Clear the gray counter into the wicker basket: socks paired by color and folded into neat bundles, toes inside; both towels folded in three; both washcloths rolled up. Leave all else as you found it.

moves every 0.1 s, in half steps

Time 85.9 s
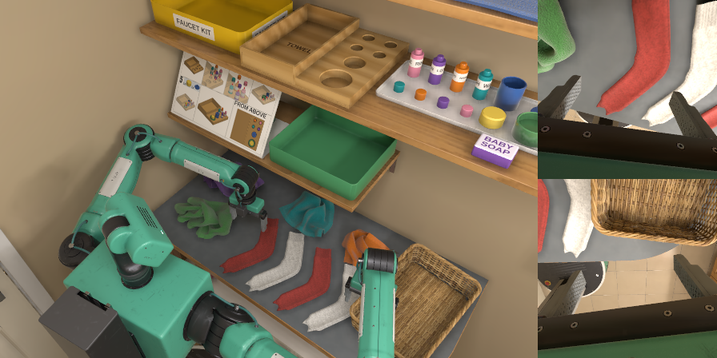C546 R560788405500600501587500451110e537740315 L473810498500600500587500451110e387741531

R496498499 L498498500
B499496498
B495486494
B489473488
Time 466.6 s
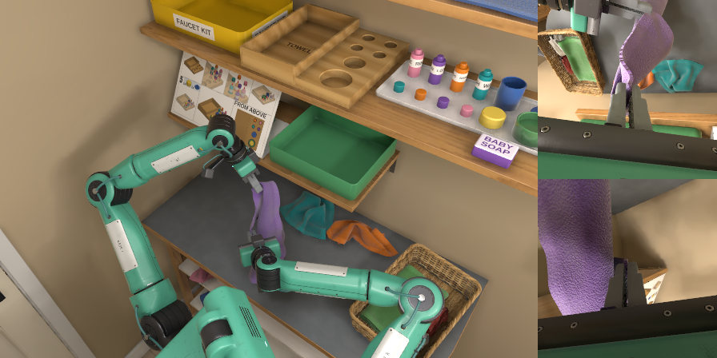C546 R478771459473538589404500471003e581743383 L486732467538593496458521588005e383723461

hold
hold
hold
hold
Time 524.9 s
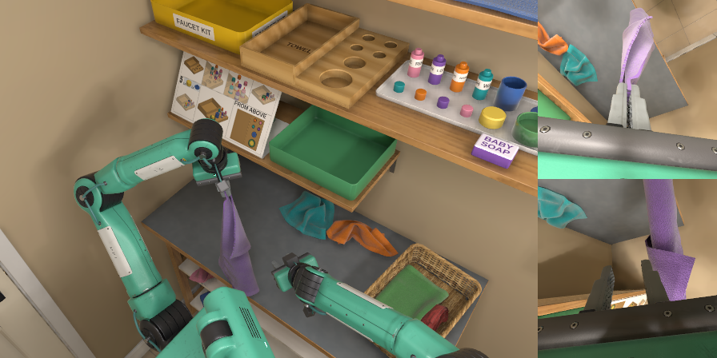C546 R500762428466559573412508453034e577701321 L466718450509598515402512486003e382712450

hold
hold
hold
hold
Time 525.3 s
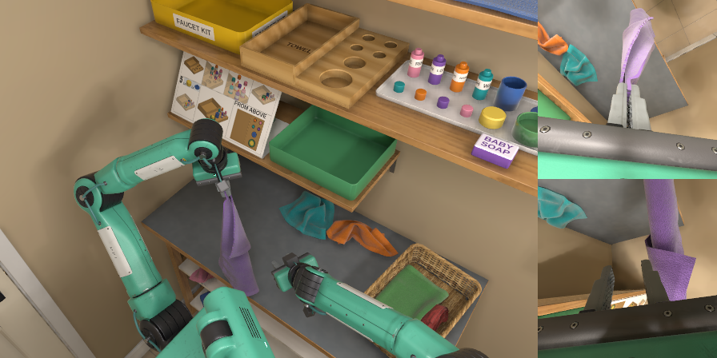C546 R500762428466559573412508453034e577701321 L466718450509598515402512486003e382712450

hold
hold
hold
hold
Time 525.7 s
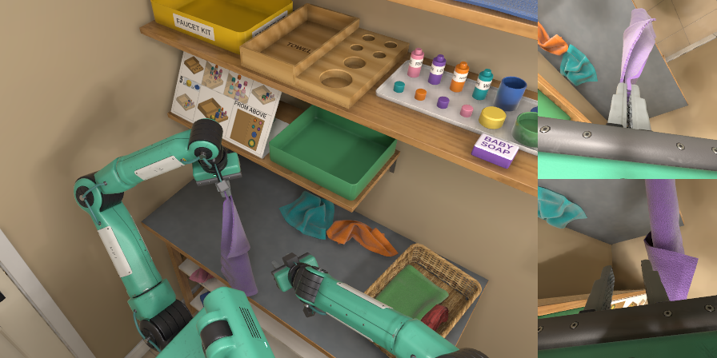C546 R500762428466559573412508453034e577701321 L466718450509598515402512486003e382712450

hold
hold
hold
hold
hold
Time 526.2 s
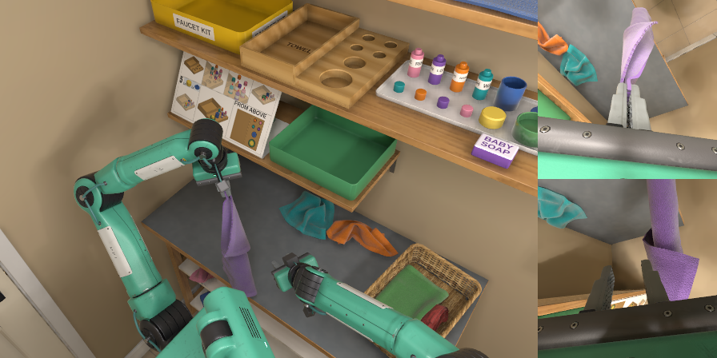C546 R500762428466559573412508453034e577701321 L466718450509598515402512486003e382712450

hold
L500498498498496500500
L500498498497492497500
L500500498497490497500e495498495
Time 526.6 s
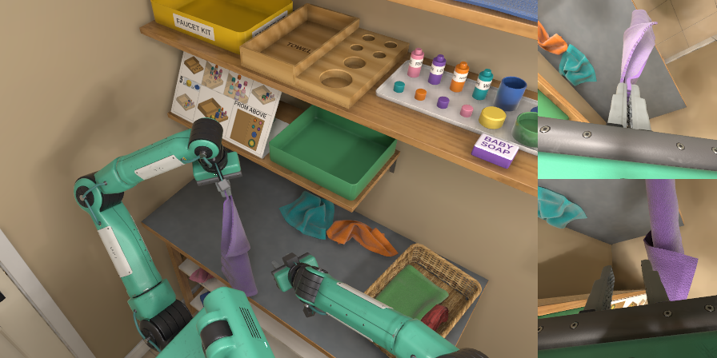C546 R500762428466559573412508453034e577701321 L466718451510599514402512483003e382712450

L499500498495488497500
L500498498495486497500
L500498500495484495500
L500500500495484495500
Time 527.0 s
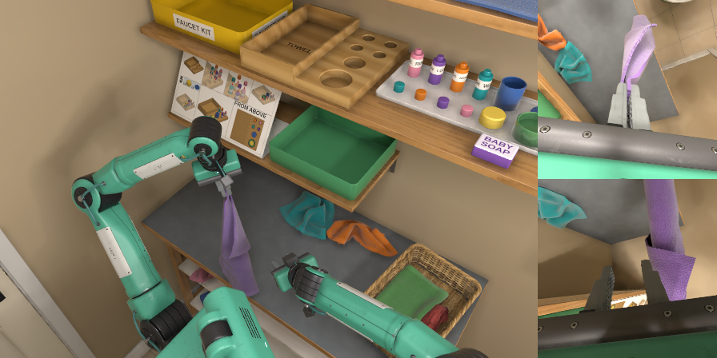C546 R500762428466559573412508453034e577701321 L466718451511599511405514472003e381712449

L500500498495484497500
L500498498495484497500
L500498498493486496500e500508510
L500500500493484494500
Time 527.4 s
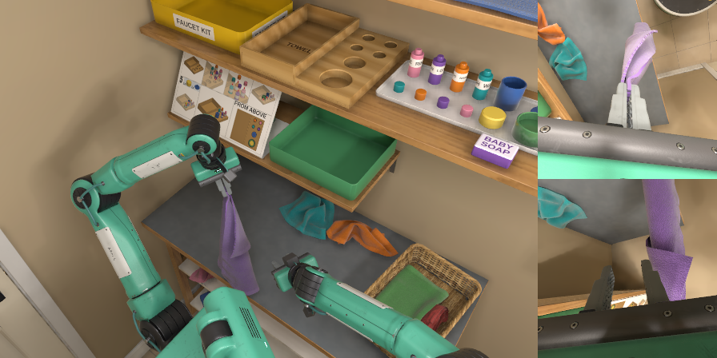C546 R500762428466559573412508453034e577701321 L467718451513599509409515462003e380713449

L500500502495484495500e501510513
L499498498495484497500
L500498498495484497500
L502498499495486495500
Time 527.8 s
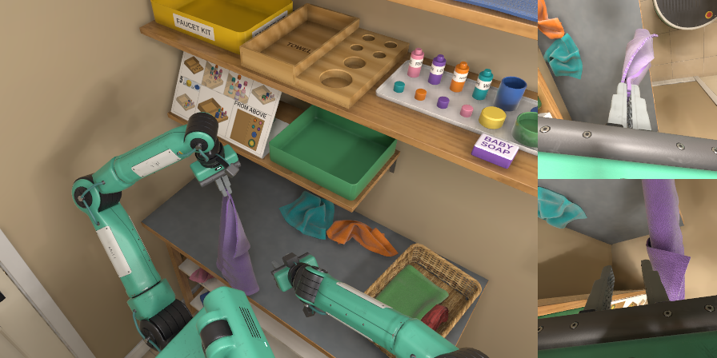C546 R500763428466559573412508453034e577701321 L467718452516599506415516449003e380715451

L500500500495486495500e501510513
L500500500493484496500
L500500500493484496500e503512513
L500498498495484497500
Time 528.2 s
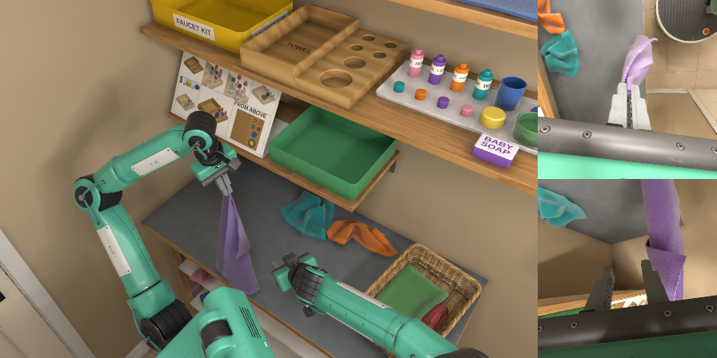C546 R500763428466559573412508453034e577701321 L467719453519598503422517439003e379717453

L500498498495484497500
L500498498495486495500
L500498500495486495500
L500498500495488497500
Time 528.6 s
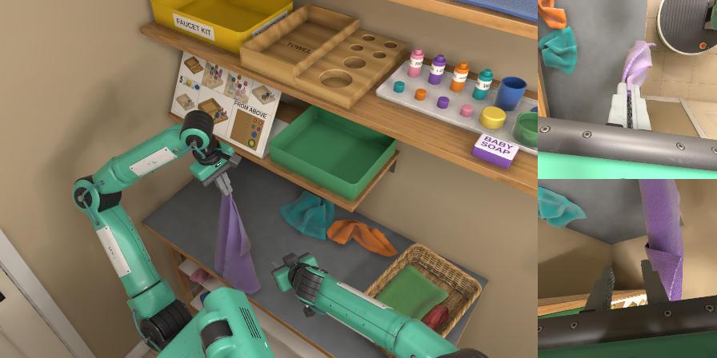C546 R500762428466559573412508453034e577701321 L467719453522598501429517431003e378718453

L500498498496492499500
hold
hold
hold
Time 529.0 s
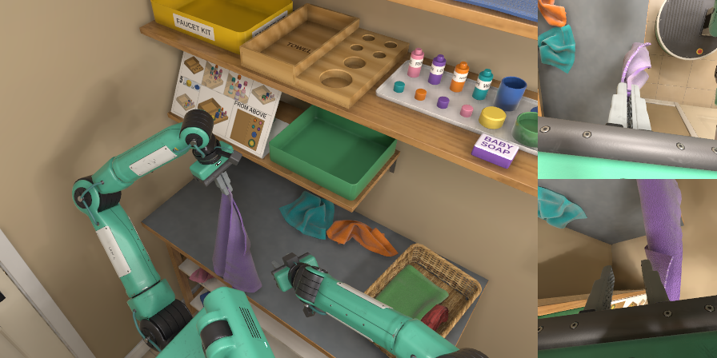C546 R500762428466559573412508453034e577701321 L467719453522597500433515427003e378718453

hold
hold
hold
hold
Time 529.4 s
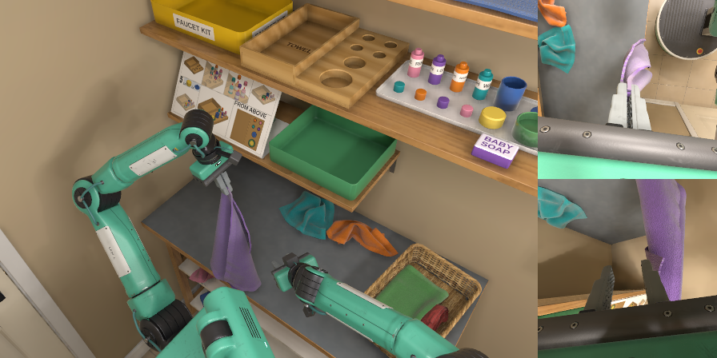C546 R500762428466559573412508453034e577701321 L467719453522597500433515428003e378718453

hold
hold
hold
hold
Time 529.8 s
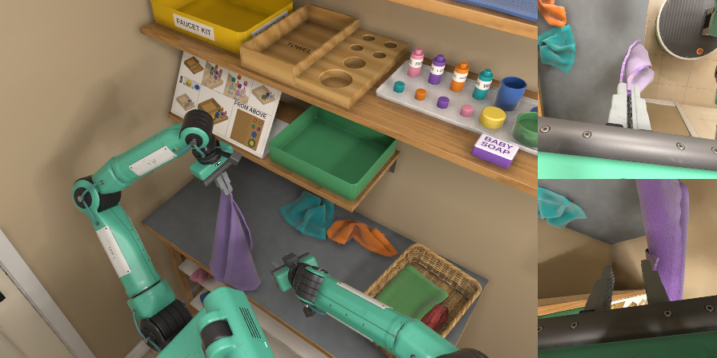C546 R500762428466559573412508453034e577701321 L467719453522597500433515428003e378718453

hold
hold
hold
hold
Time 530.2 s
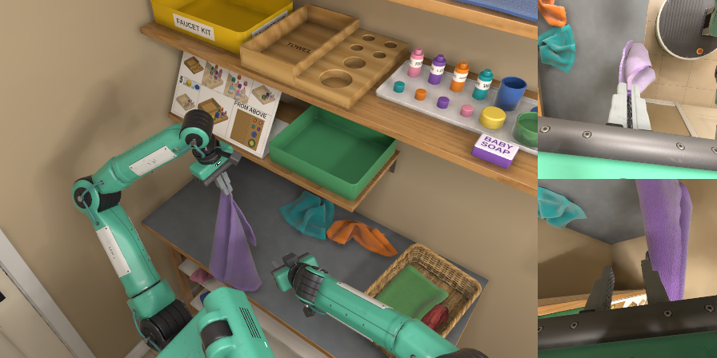C546 R500762428466559573412508453034e577701321 L467719453522597500433515428003e378718453

hold
hold
hold
hold
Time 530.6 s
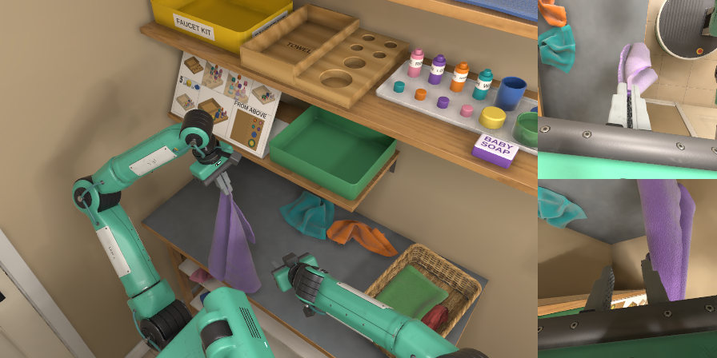C546 R500762428466559573412508453034e577701321 L467719453522597500433515428003e378718453

hold
hold
hold
hold
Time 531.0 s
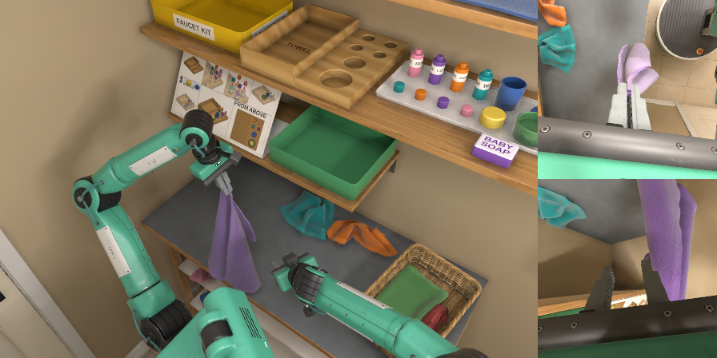C546 R500762428466559573412508453034e577701321 L467719453522597500433515428003e378718453

hold
hold
hold
hold
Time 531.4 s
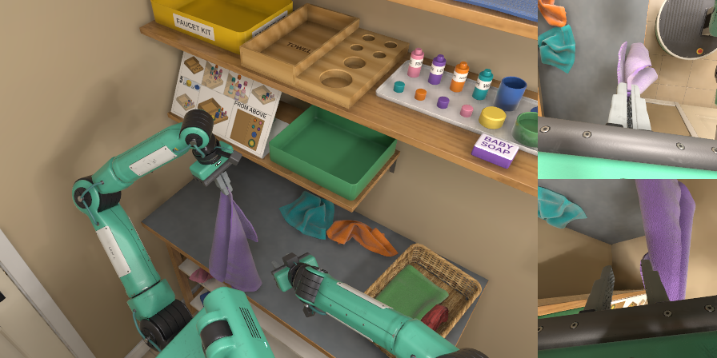C546 R500762428466559573412508453034e577701321 L467719453522597500433515428003e378718453

hold
hold
hold
hold
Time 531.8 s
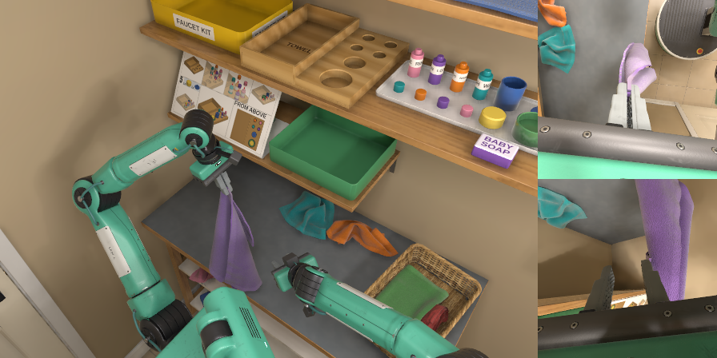C546 R500762428466559573412508453034e577701321 L467719453522597500433515428003e378718453

hold
hold
hold
hold
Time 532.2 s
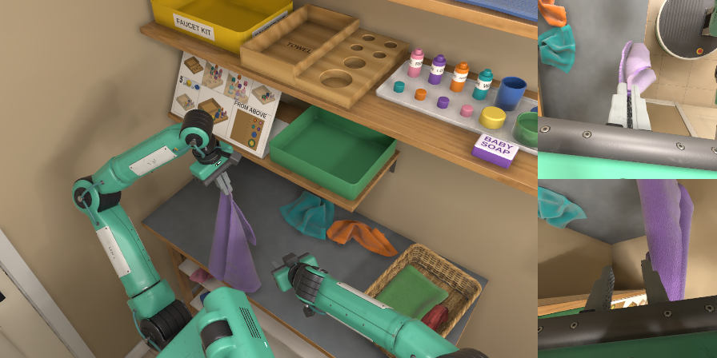C546 R500762428466559573412508453034e577701321 L467719453522597500433515428003e378718453

hold
hold
hold
hold
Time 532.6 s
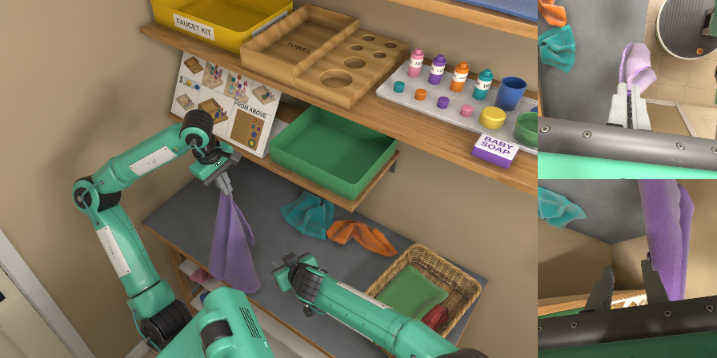C546 R500762428466559573412508453034e577701321 L467719453522597500433515428003e378718453

hold
hold
hold
hold
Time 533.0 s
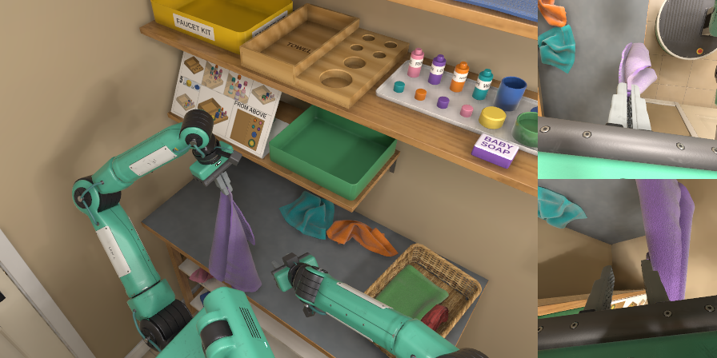C546 R500762428466559573412508453034e577701321 L467719453522597500433515428003e378718453

hold
hold
hold
R488498514503496505497e508508525
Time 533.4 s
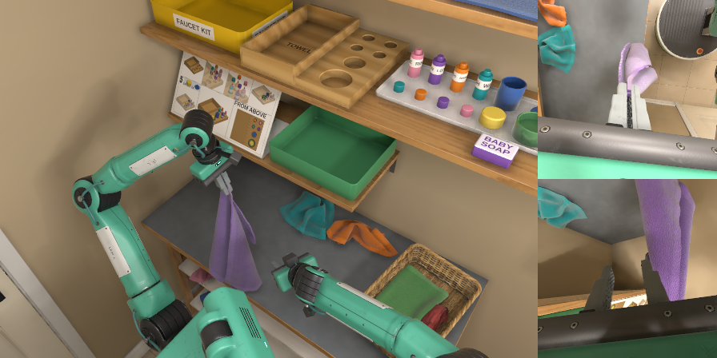C546 R500762428466559573412508453034e577701321 L467719453522597500433515428003e378718453

R478496532506492510500e520520550
R471496540505488512497 L500498498
R468496544507486512497
R467494541509486513500 L500498494
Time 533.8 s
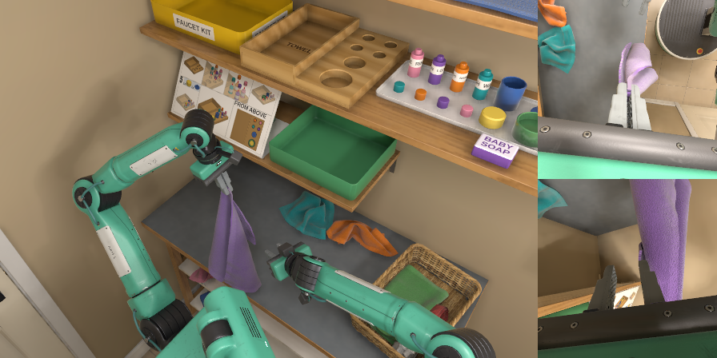C546 R493762438454552572417503445028e580705333 L467719453522598500433515428003e378718453

R466496539507486512500 L498498493500498498500
R468504537504492509500e501520560
R470514538e502524565 L500498498500500500500
R473518532
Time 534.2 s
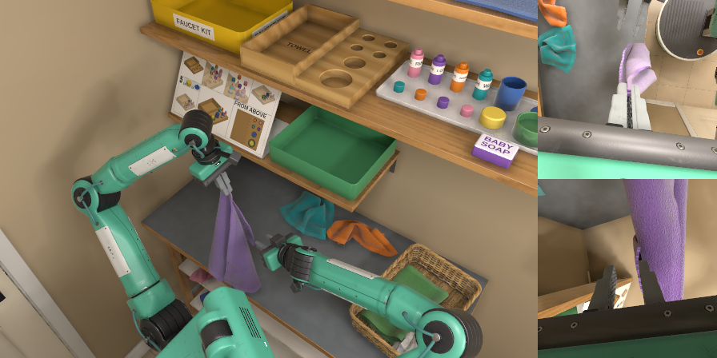C546 R487763446448548571419500441028e579709346 L467719453523597500433516427003e378718453

R479520526502500500497 L501498496
R489512512
R498502501
hold
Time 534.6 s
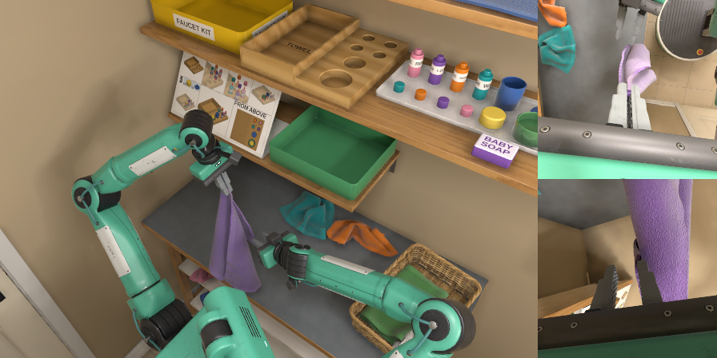C546 R484766450448547571419500441025e580712353 L467719453523597500433516427003e378718453

hold
hold
hold
hold
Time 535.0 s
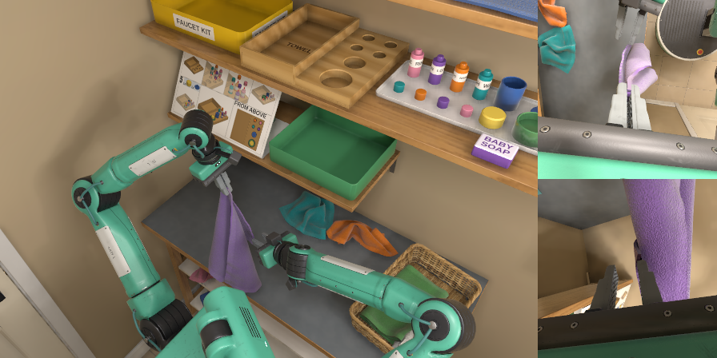C546 R484766450448547571419500441025e580712353 L467719453523597500433516427003e378718453

hold
hold
hold
hold
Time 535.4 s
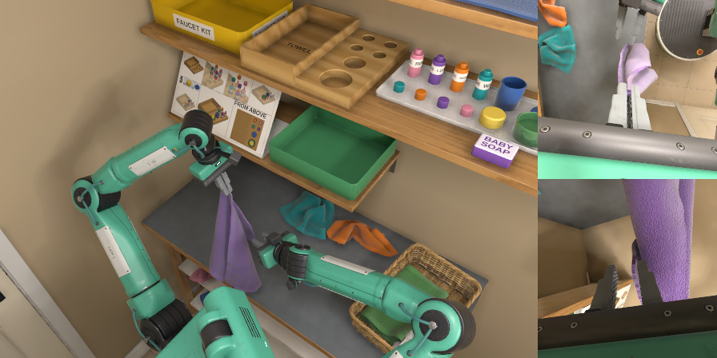C546 R484766450448547571419500441025e580712353 L467719453523597500433516427003e378718453

hold
hold
hold
hold
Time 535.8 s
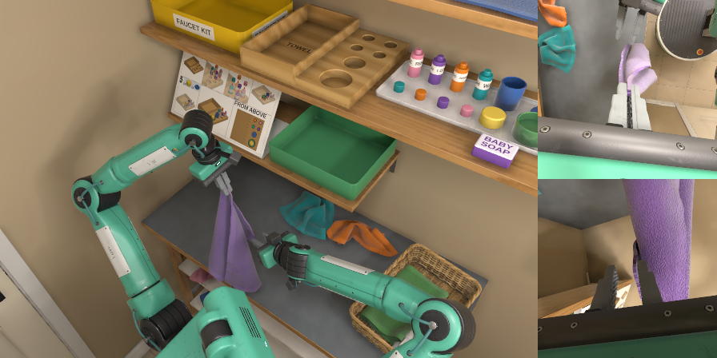C546 R484766450448547571419500441025e580712353 L467719453523597500433516427003e378718453

hold
hold
hold
hold
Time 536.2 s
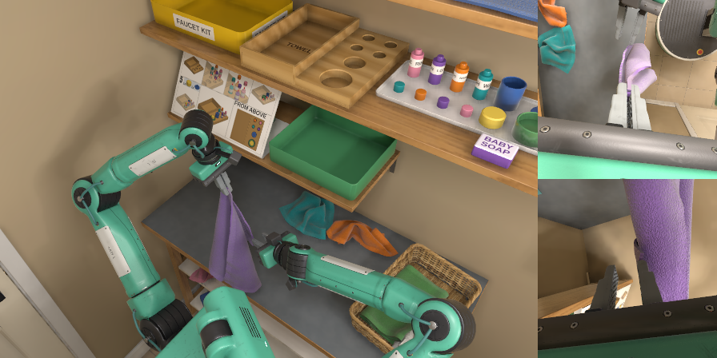C546 R484766450448547571419500441025e580712353 L467719453523597500433516427003e378718453

hold
hold
R495500495
R491502496
R487504501
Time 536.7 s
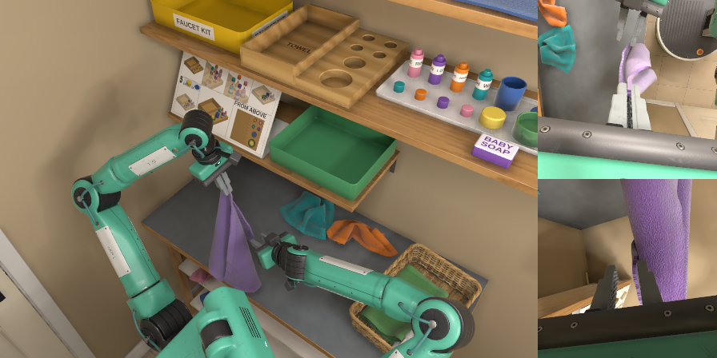C546 R483767450448547571419500441025e580713354 L467719453523597500433516427003e378718453

R490506508
R491508510
R489508510e493506519
R489508510
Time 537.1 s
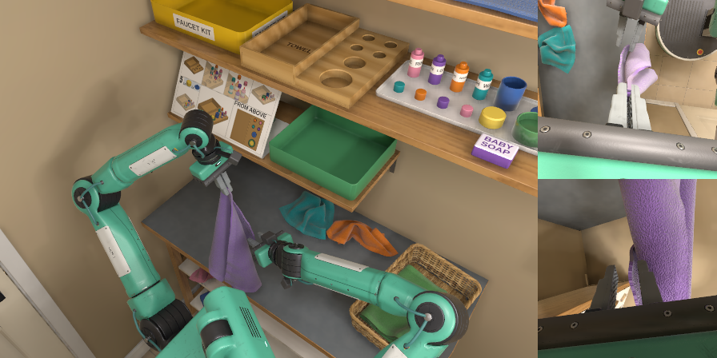C546 R480769453448547571419500441025e579715358 L467719453523597500433516427003e378718453

R489506510
R492504508
R494504507
hold
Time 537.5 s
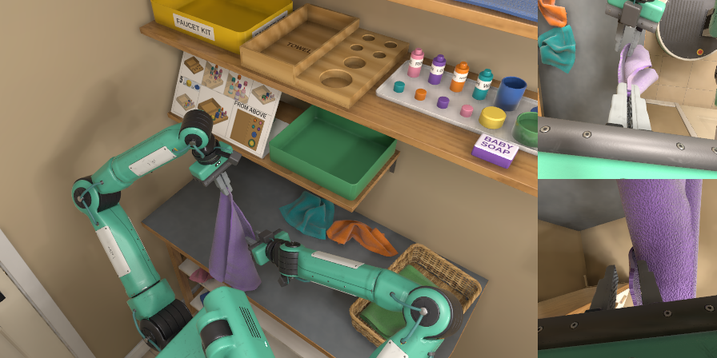C546 R479770455448547571419500441025e578716362 L467719453523597500433516427003e378718453

hold
hold
R500498498
hold
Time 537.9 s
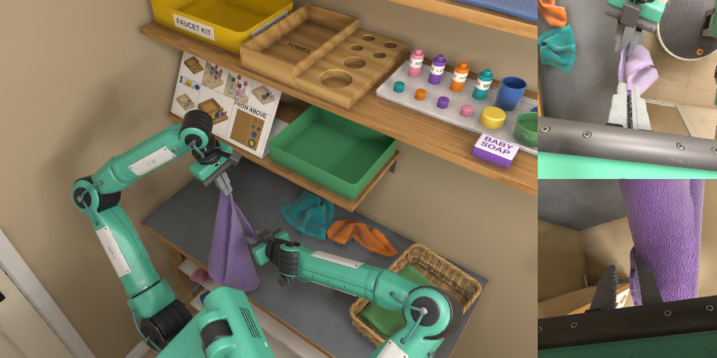C546 R479770455448547571419500441025e578717362 L467719453523597500433516427003e378718453

hold
hold
hold
hold
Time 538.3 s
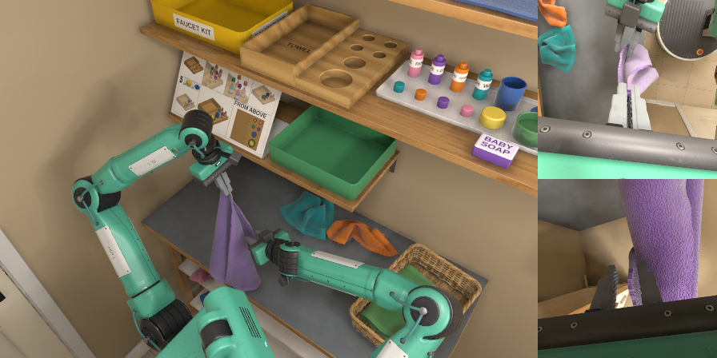C546 R479770456448547571419500441025e578717362 L467719453523597500433516427003e378718453

hold
hold
hold
hold
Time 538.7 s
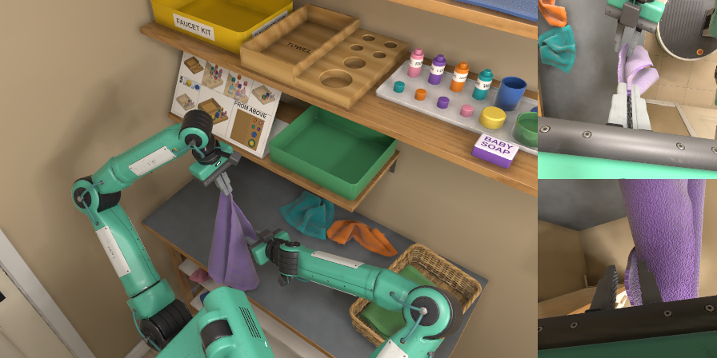C546 R479770456448547571419500441025e578717362 L467719453523597500433516427003e378718453

hold
hold
hold
hold
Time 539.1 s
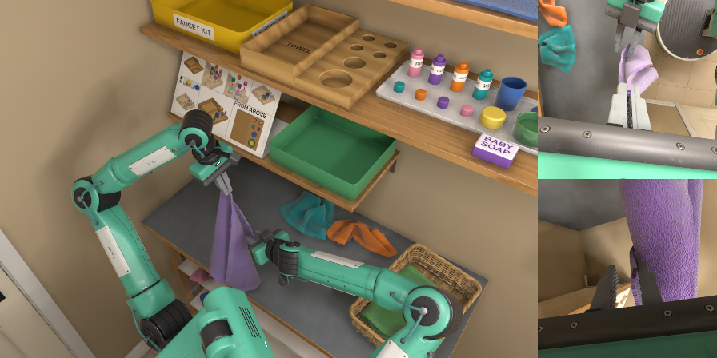C546 R479770456448547571419500441025e578717362 L467719453523597500433516427003e378718453

hold
hold
hold
hold
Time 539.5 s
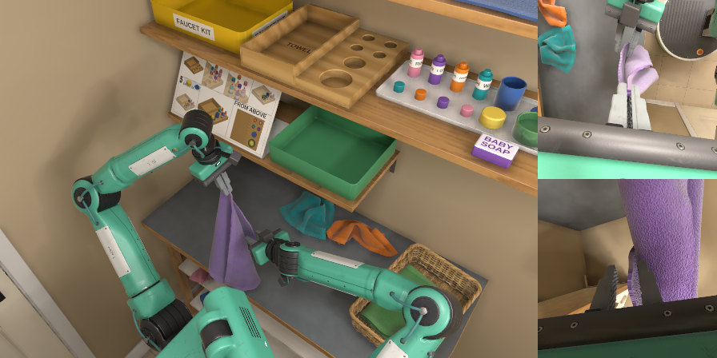C546 R479770456448547571419500441025e578717362 L467719453523597500433516427003e378718453

hold
hold
hold
hold
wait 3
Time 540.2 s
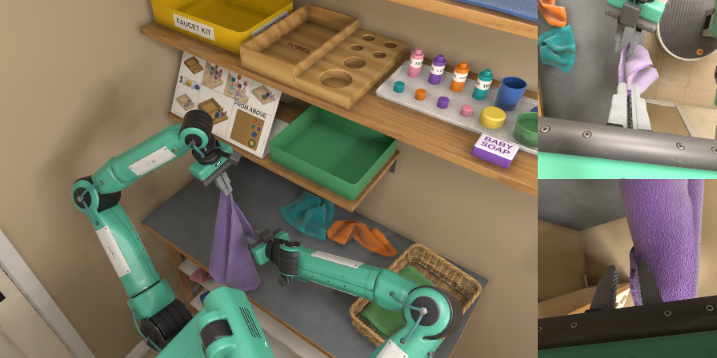C546 R479770456448547571419500441025e578717362 L467719453523597500433516427003e378718453

hold
R501498494500500500487
R501498494500500500475
R501496494
hold
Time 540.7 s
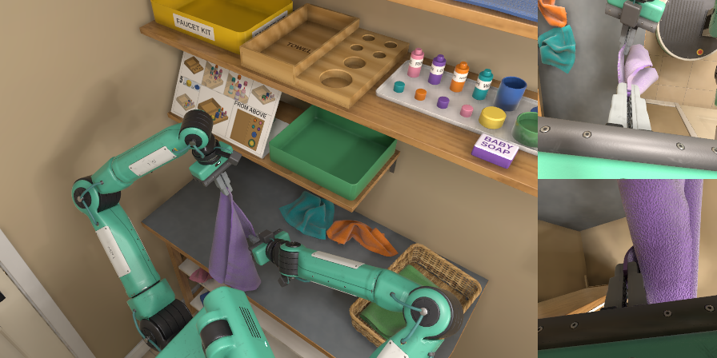C546 R479770455448547571419500441003e578716362 L467719453523597500433516427003e378718453

hold
hold
hold
hold
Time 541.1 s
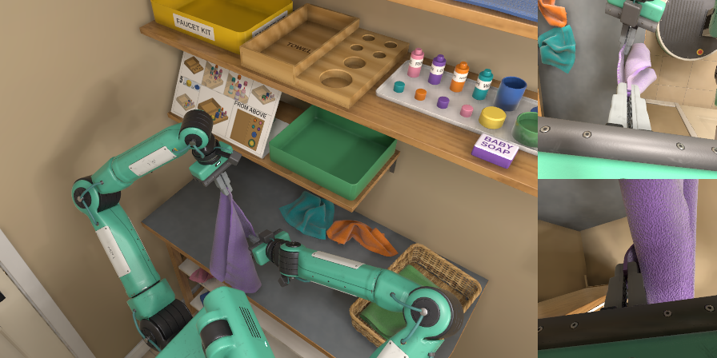C546 R479770455448547571419500441003e578716362 L467719453523597500433516427003e378718453

hold
hold
hold
hold
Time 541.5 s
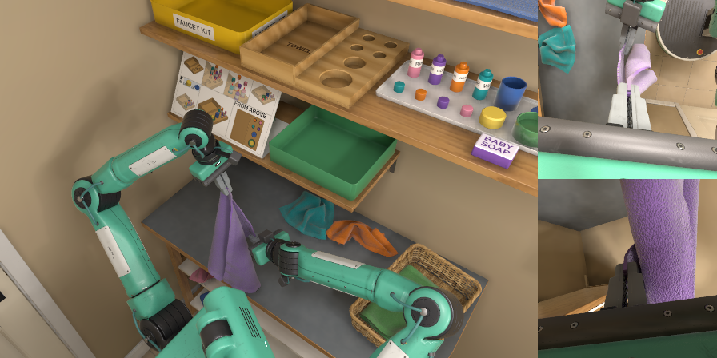C546 R479770455448547571419500441003e578716362 L467719453523597500433516427003e378718453

hold
hold
hold
hold
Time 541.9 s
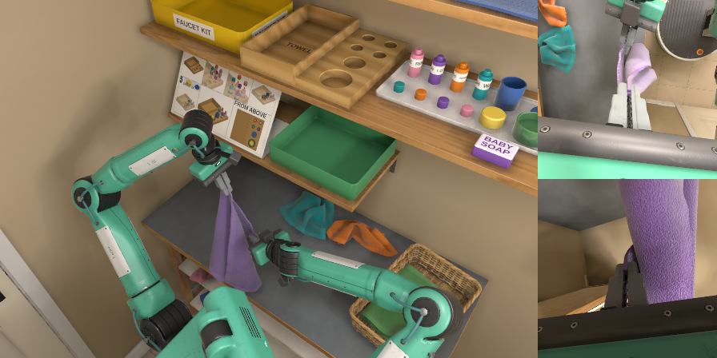C546 R479770455448547571419500441003e578716362 L467719453523597500433516427003e378718453

hold
hold
R500498492498498500500 L498498493502504500500
R500496485497498497500 L495498488504510501500
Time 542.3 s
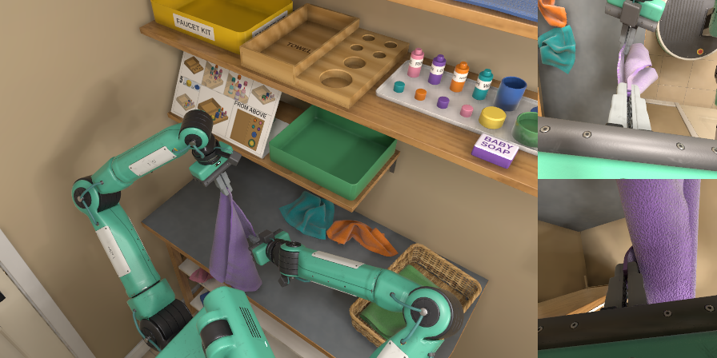C546 R479770455448548570420500440003e577715361 L467719453523597500432516428003e378718453

R501492480497498495500 L491498485504514499500
R501492478497498495500e476466473 L491498485504518499500
R501492478495498497500 L491498485504520501500
R502492476495498495500e476468471 L490498483504522501500
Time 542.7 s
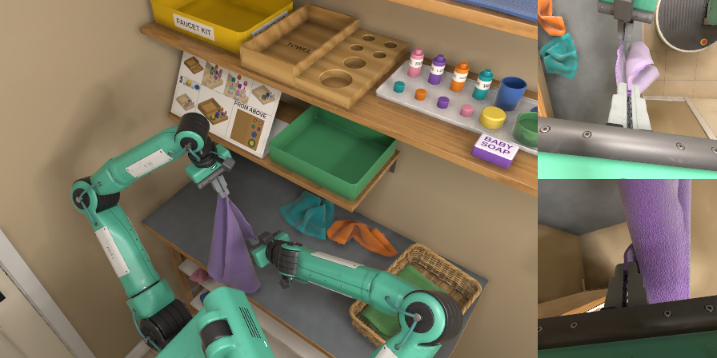C546 R479769451448551569421501439003e572708355 L465719451523597501425518437003e377719454

R502490474495498495500e491482477 L490498481504524499500
R503490472495496495500e508498485 L488498481506526500500
R503492470494496492500e524514494 L488500481506528500500
R504492468492496492500e533524500 L488500481506530501500
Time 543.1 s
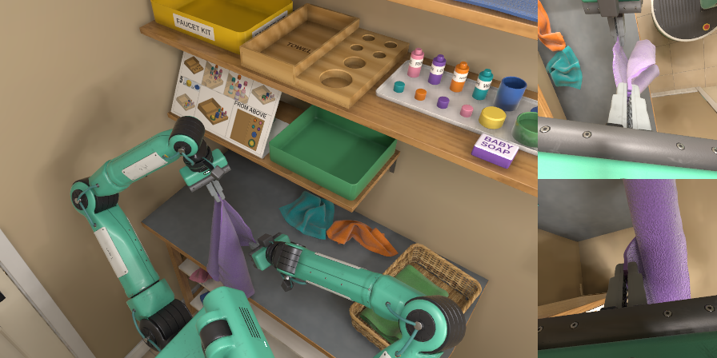C546 R479767446449556565422502438003e573706351 L462719447523597500414520452003e375721454

R504490468491496494500 L488498481506532501500
R506490468493496494500 L488498481508530500500
R508490469494496492500 L488500481508530500500
R507490471492496492500 L490500483506530500500
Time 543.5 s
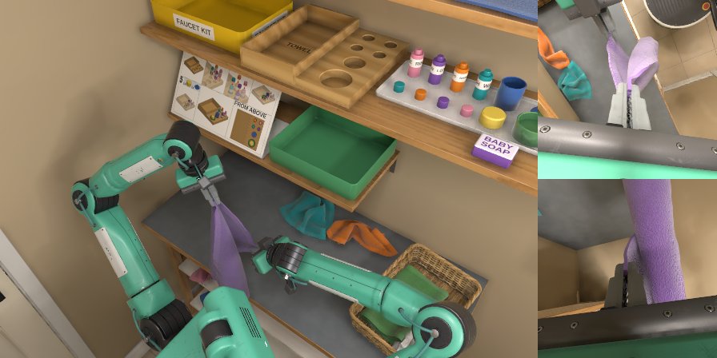C546 R481765440451562561424502435003e579710349 L460719444523597500406522475003e375723456

R509490473494496492500 L493500488506532500500
R511490474494496492500 L495500488506532500500
R513490472493496494500 L495500486506530500500e497504503
R515488473493496494500 L493502486506530500500
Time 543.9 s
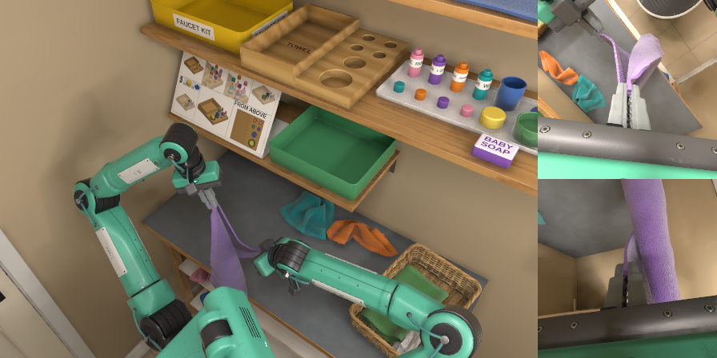C546 R483763434453569555426503433003e583712348 L458720441523597499403523501003e375724457

R515490473493496494500 L495504486506532500500
R515490473493496494500 L497506489506532500500
R517490473493498494500 L497508489506532500500
R517488473494498492500 L497510487506530500500
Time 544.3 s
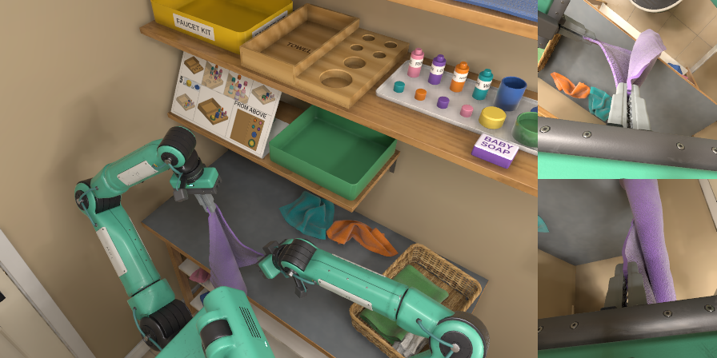C546 R487761428455574550427503431003e586714345 L457721439523597498406523526003e375726459

R517488473494496492500 L498510485506530500500
R519490474495496495500 L497510487506532500500
R519492474495498495500 L499512489506532500500
R519490474493498494500 L499514489506530500500e497510505
